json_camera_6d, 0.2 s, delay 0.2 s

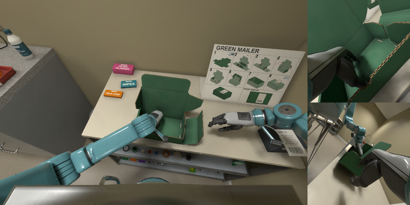R 268 107 557, -38 47 80, -90 -38 -20, 25, tips 15 19 124, 15 74 125, 6 43 74. L 16 118 661, 1 58 81, -34 77 -54, 45, tips 16 -4 124, 15 -85 125, 6 -44 74. Base. Head 0 54. Camera 623, 0 -58 -81
{"right": {"position": [0.268, 0.107, 0.557], "rotation": [-0.210, 0.798, -0.565, -0.901, -0.382, -0.205], "gripper": 0.025, "thumb": [0.015, 0.019, 0.124], "index": [0.015, 0.074, 0.125], "middle": [0.006, 0.043, 0.074]}, "left": {"position": [0.016, 0.118, 0.661], "rotation": [0.939, 0.274, -0.207, -0.343, 0.766, -0.544], "gripper": 0.045, "thumb": [0.016, -0.004, 0.124], "index": [0.015, -0.085, 0.125], "middle": [0.006, -0.044, 0.074]}, "base": [0.000, 0.000, 0.000], "head": [-0.001, 0.950]}

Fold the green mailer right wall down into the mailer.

{"right": {"position": [0.266, 0.123, 0.585], "rotation": [-0.202, 0.797, -0.569, -0.896, -0.385, -0.222], "gripper": 0.025, "thumb": [0.015, 0.019, 0.124], "index": [0.015, 0.074, 0.125], "middle": [0.006, 0.043, 0.075]}, "left": {"position": [0.013, 0.126, 0.669], "rotation": [0.940, 0.275, -0.200, -0.340, 0.767, -0.544], "gripper": 0.028, "thumb": [0.019, -0.019, 0.124], "index": [0.015, -0.079, 0.126], "middle": [0.006, -0.044, 0.074]}, "base": [0.000, 0.000, 0.000], "head": [-0.002, 0.950]}
